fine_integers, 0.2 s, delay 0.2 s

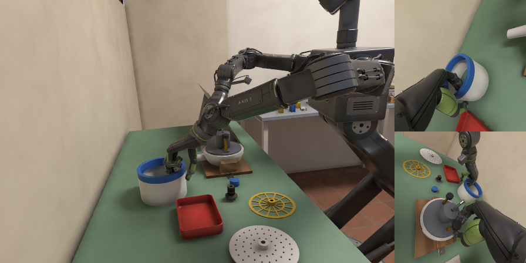R 495 20 146, 0 0 -100, 51 86 0, 22, tips 15 28 124, 23 65 125, 6 64 125, -10 40 66, -21 39 59. L 628 298 82, 15 19 -97, -91 40 -6, 34, tips 15 -22 124, 24 -71 125, 7 -72 125, -10 -40 66, -21 -39 60. Base. Camera 519 1033 457, 6 -95 -31, -100 -4 -7
49504,2044,14611,8280,30254,4,2178,1509,2803,12406,2336,6535,12468,620,6426,12490,-979,4011,6631,-2116,3897,5937,62764,29762,8226,-15910,24252,1150,3402,1495,-2237,12396,2411,-7119,12511,669,-7158,12481,-1019,-4007,6601,-2118,-3863,5999,0,0,0

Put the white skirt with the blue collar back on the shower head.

49370,2064,14395,5639,30835,54,2084,1517,2745,12414,2408,6803,12567,620,5807,12495,-990,4004,6580,-2132,3942,5901,62770,29767,6250,-15919,24239,1121,3391,1564,-2256,12397,2414,-7211,12517,632,-7233,12505,-1026,-4008,6602,-2084,-3860,6002,-7,-2,0
